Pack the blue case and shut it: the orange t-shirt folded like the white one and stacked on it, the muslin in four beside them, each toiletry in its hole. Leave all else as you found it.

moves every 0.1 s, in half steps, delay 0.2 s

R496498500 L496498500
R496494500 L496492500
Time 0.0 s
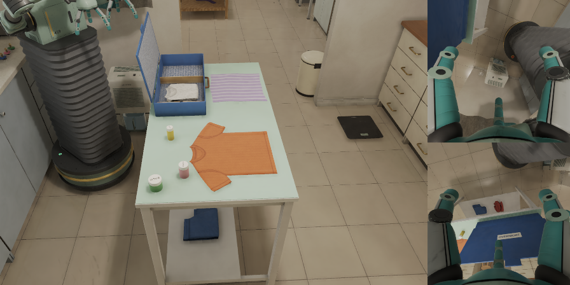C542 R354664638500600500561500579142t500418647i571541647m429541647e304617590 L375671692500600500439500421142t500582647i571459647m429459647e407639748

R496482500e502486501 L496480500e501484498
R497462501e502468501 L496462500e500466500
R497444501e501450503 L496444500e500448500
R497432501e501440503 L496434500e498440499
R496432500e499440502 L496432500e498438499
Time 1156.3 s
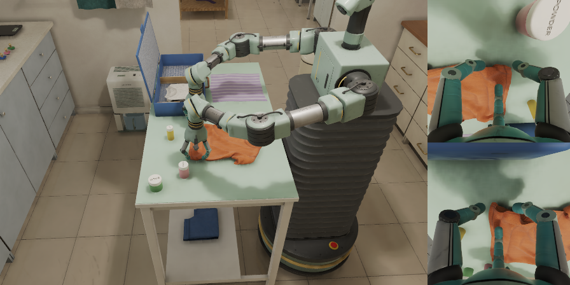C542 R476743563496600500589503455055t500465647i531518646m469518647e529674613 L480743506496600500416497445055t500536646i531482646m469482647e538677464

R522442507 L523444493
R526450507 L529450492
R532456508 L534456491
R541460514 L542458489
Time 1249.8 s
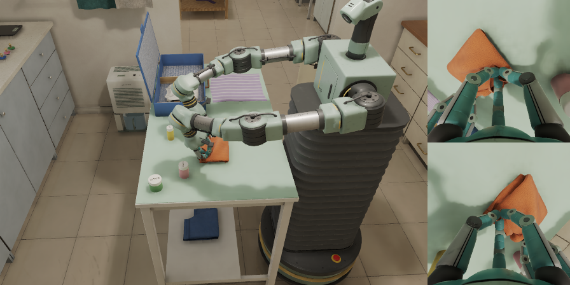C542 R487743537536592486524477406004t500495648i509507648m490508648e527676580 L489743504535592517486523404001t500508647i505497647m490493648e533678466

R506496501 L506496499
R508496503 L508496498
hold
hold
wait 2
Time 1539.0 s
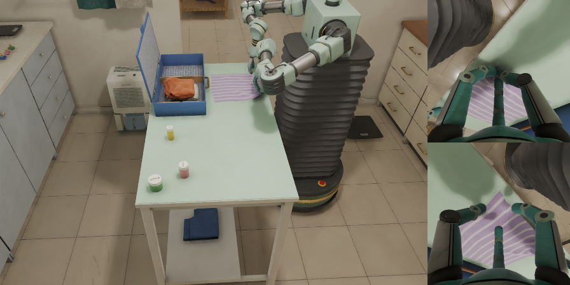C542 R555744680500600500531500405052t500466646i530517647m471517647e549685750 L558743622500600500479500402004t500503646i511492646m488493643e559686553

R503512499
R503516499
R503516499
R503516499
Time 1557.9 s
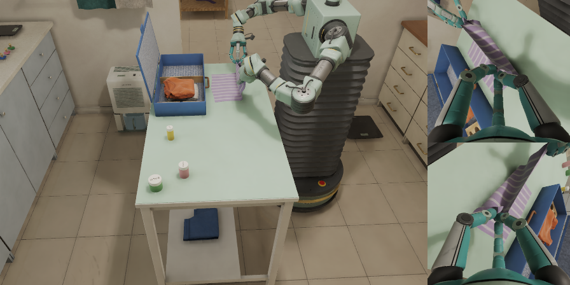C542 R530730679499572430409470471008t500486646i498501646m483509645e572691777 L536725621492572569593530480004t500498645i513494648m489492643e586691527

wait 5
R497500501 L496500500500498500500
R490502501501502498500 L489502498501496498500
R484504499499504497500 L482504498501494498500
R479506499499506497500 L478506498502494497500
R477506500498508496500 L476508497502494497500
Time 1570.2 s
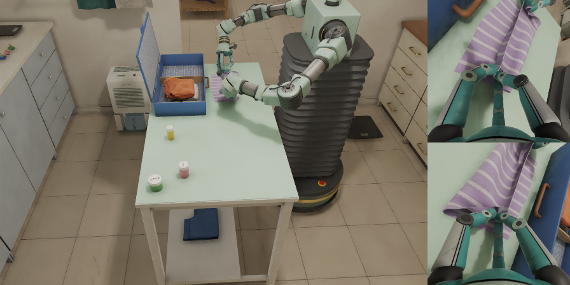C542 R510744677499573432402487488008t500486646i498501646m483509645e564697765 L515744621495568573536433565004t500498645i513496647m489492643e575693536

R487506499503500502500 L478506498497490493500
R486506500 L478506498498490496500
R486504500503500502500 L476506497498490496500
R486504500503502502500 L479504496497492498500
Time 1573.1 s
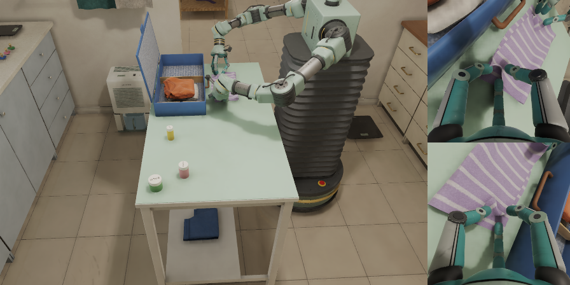C542 R503747678497576435402486488032t500476647i521512647m479512647e560697760 L503748619490572569523434572026t500521647i518489647m482490647e569693542

L500496500
R500496500
R500496500 L501496498
R500496500
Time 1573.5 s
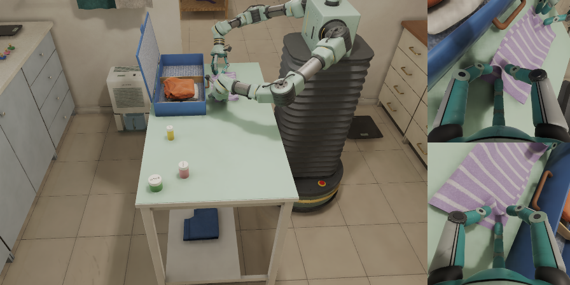C542 R503747678497576435402486488032t500476647i521512647m479512647e560697760 L503748619490572569523434572026t500521647i518489647m482490647e569693543

R502496501 L501496498
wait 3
R502494501 L501498498
R502492501500502500500 L500496496499502502500
R502490501 L500496493
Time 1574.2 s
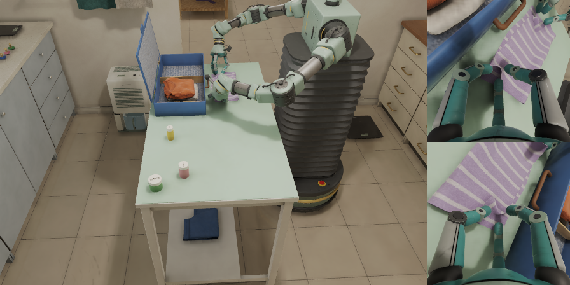C542 R502747678497576435402486488032t500476647i521512647m479512647e559697760 L503747619490572569523434572026t500521647i518489647m482490647e569693543

R503490499501504498500 L500496493
R503488499 L501496491
R503488499501504498500 L501496491501502503500
R502488501 L502496489
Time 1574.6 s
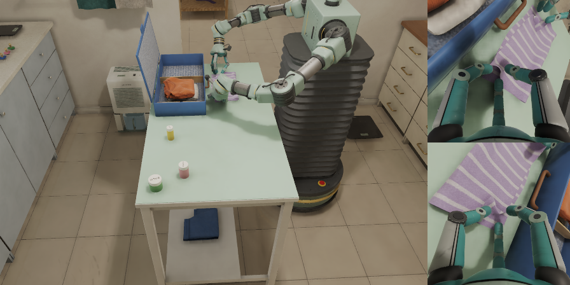C542 R502746678497576435402486489032t500476647i521512647m479512647e559696760 L502747618490572569524435572026t500521647i518489647m482490647e569693543

R502488501499504497500 L502496489
R502488501 L502494489499500502500
R503488499499504497500 L501494491498502503500
R503490499499504497500 L501492491
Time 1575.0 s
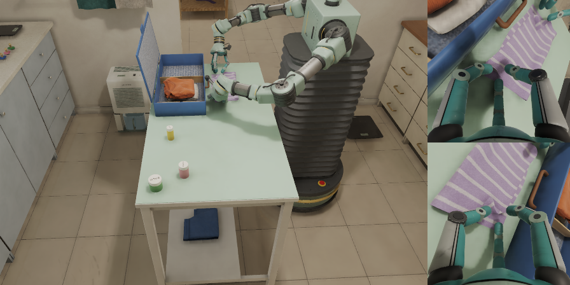C542 R502745678496577436401487491032t500476647i521512647m479512647e559695761 L502747616490572569525435571026t500521647i518489647m482490647e570693542

R503492499499506497500 L503492492500502504500
L504492490500502504500
R504494498501506498500 L504492490500504504500
R508494495501506498500 L504492490499504506500
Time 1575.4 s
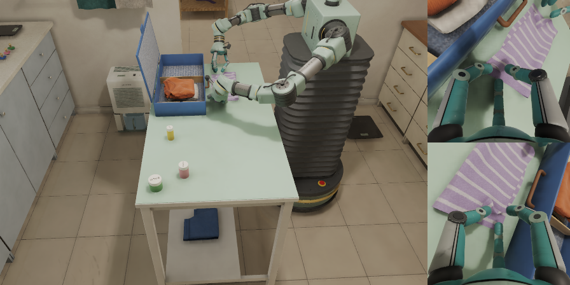C542 R502743678496576436401489493032t500476647i521512647m479512647e559694761 L502746614489572569527436572026t500521647i518489647m482490647e570692541

R511494490501506498500 L504492490499506506500
R512496484501508498500 L505492492497506505500
R517496477 L507490493497508505500
R521498471501508498500 L507490493496508507500
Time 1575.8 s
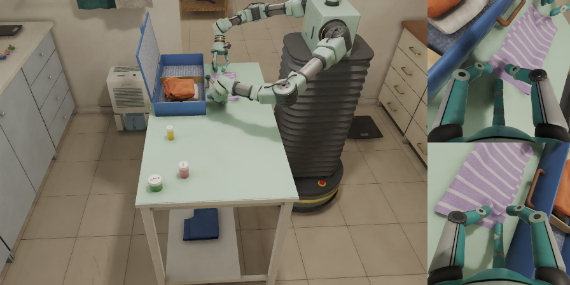C542 R503743677495577436401490496032t500476647i521512647m479512647e559694762 L502746613488572569530437571026t500521647i518489647m482490647e571692540

R523498467499508497500 L507488493497508508500
R524498465501508498500 L507488493497508508500
R524496465501508498500 L509486494497508508500
R526496466501508498500 L509486494496508507500
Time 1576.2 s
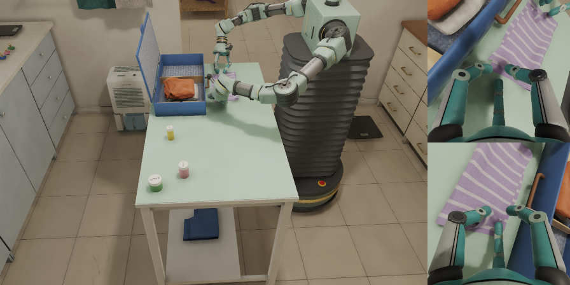C542 R505743673493577437400491501032t500476647i521512647m479512647e559694761 L503745611489573568535439571026t500521647i518489647m482490647e572691539

R525496468499508497500 L509486494496506507500
R521496473499508497500 L509486494496508507500
R518496478501506498500 L509486494496510510500
R515500483 L509484494494514513500
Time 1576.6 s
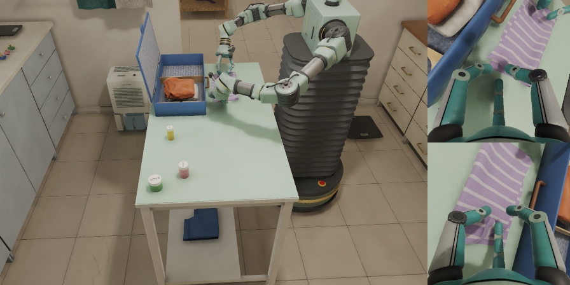C542 R509743668491577437400493505032t500476647i521512647m479512647e558694760 L504743610489574567541442571026t500521647i518489647m482490647e572690538

R513502487500502500500 L510482495494520517500
R511506490 L512480496492524521500
R510510492 L512480496491526522500
R509512494 L512478496489526521500
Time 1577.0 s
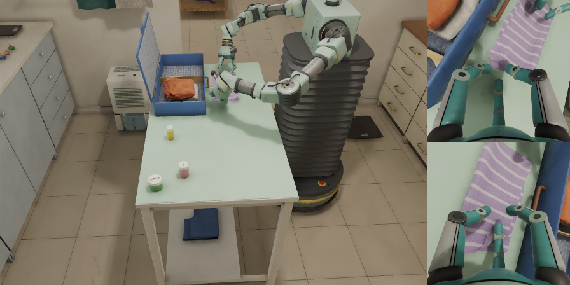C542 R511743664490578438401493508032t500476647i521512647m479512647e558695759 L505741609489575566549447569026t500521647i518489647m482490647e573689537

R509512494 L512478496490524520500
R508512495 L512478496490524520500
R508510495 L511480497492524521500
R506508499 L510482499492524521500
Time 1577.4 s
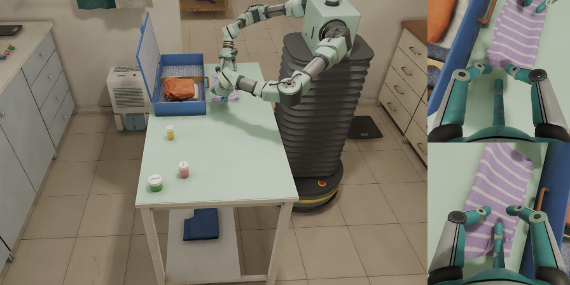C542 R512745663490578438401493508032t500476647i521512647m479512647e558696758 L506738608489577563565457563026t500521647i518489647m482490647e574688535

L509482501491522518500
R501500503 L509484501492522516500
R500498504 L509486501492520514500
R496498507 L509488501493518512500
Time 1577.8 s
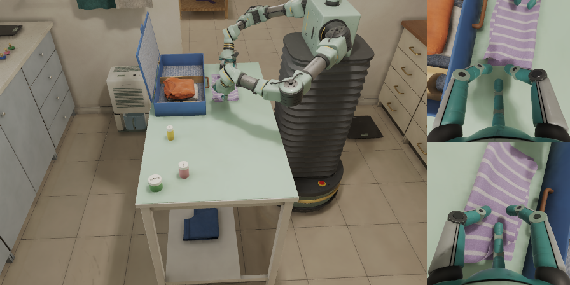C542 R513747662490578438401493508032t500476647i521512647m479512647e558697758 L508735608488578561577468555026t500521647i518489647m482490647e575687534

R495498508 L508488503493518512500
R493498512 L508488503494516513500
R493498512 L508488503494516513500
R492498514 L508490503493514512500
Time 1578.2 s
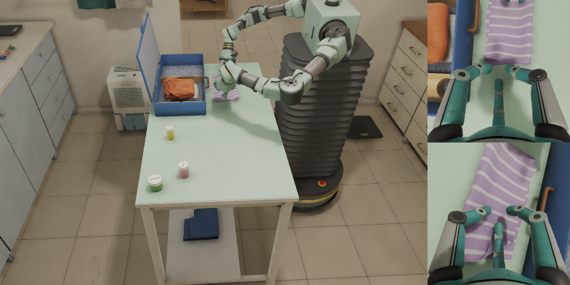C542 R512747663490578438401493508032t500476647i521512647m479512647e558697758 L509734607489580559585477548026t500521647i518489647m482490647e575686534

R492498514 L507490500494514510500
R492498514 L506492501494514510500
R492498514 L506492501495514508500
R493498512 L506492501495512508500
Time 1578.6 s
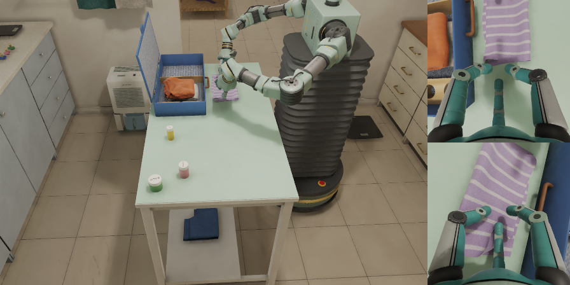C542 R510747665490578438401493508032t500476647i521512647m479512647e558697759 L510732608488581557590484541026t500521647i518489647m482490647e575685534

R493498512 L506492501496510507500
hold
hold
L502498501499502502500
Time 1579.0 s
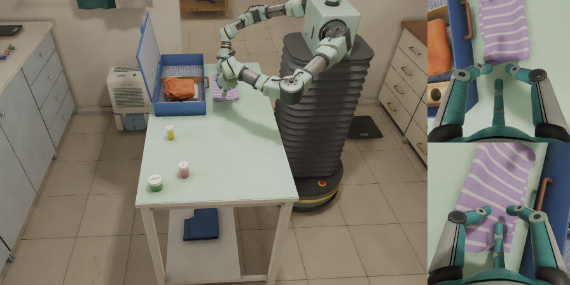C542 R509747667490578438401493508032t500476647i521512647m479512647e559697759 L510731608488582555593490535026t500521647i518489647m482490647e575685534

hold
L502498501
hold
R502496501
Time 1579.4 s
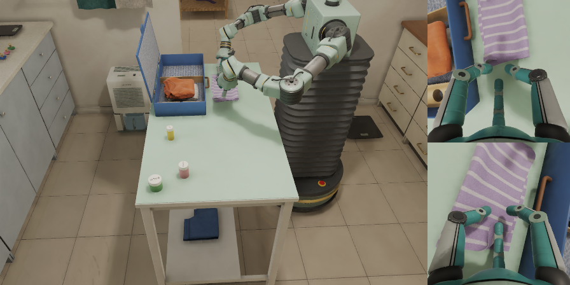C542 R508747668490578438401493508032t500476647i521512647m479512647e559697759 L510731608488583555594491533026t500521647i518489647m482490647e575685534

R498496503
R496496507
R492496509
R493498512
R490498513
R490498515
